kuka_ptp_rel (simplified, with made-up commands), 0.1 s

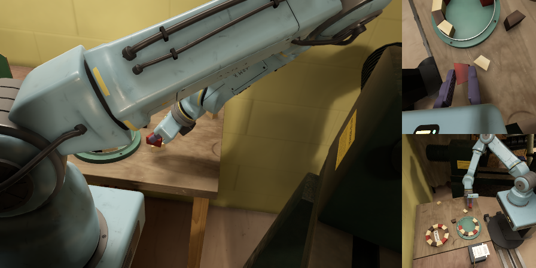R joints 67 64 49 126 -21 23 78, 433 -76 83, 14 63 -76, 98 -21 0, 24. Torso joints 481. Camera -157 -213 513, 81 4 -58, 11 -99 8

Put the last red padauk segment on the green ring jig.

PTP_REL {A1 -2.64, A2 0.54, A3 0.71, A4 -2.06, A5 -3.33, A6 5.53, A7 -3.19}
GRIP(0.4)
SET_torso({t1 -0.9})
